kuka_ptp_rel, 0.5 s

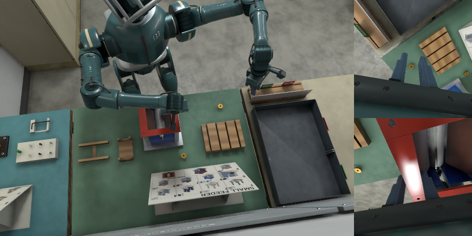R joints 111 9 -100 76 -53 92 -101, 427 22 209, -25 6 -97, -23 -97 0, 31. L joints 138 58 -124 92 -77 89 56, 494 379 274, 23 8 -97, 48 -87 4, 24. Torso joints 405. Base. Camera 820 -115 1209, -33 13 -93, 37 93 0

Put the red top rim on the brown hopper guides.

R: PTP_REL {A1 -1.15, A2 0.28, A3 -0.52, A4 0.85, A5 -0.90, A6 -1.49, A7 0.51}
R: GRIP(0.0)
